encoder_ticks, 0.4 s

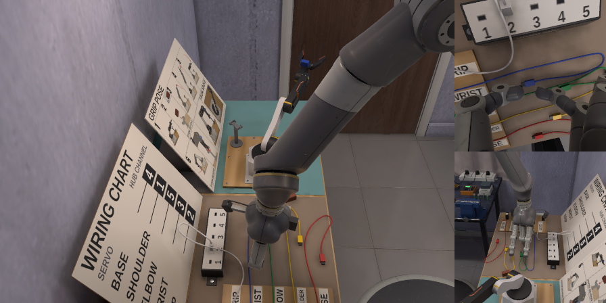R joints -40 48 -11 106 -1 26 106, 540 261 31, 12 -5 -99, 11 -99 6, 18, tips 0 -23 158, 30 120 161, 0 19 160, -30 124 157. Torso joints 872. Camera 321 830 888, 34 -66 -66, -91 -42 -5
1588,2596,1924,3251,2031,2344,3250,18,0,-23,158,30,120,161,0,19,160,-30,124,157,872

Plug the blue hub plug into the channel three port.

1645,2604,1948,3207,2093,2447,3276,13,0,-21,157,30,124,157,0,16,159,-30,123,158,872
